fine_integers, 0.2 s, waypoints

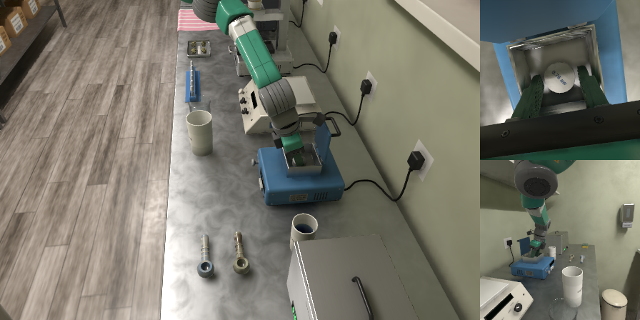R 519 -428 97, 34 1 -94, 1 -100 0, 47. Camera 293 -1120 771, 6 72 -69, 100 -9 0
51865,-42769,9726,-30889,-221,-5451,4714

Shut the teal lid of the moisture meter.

51610,-42773,12575,-30892,-218,-5457,4714
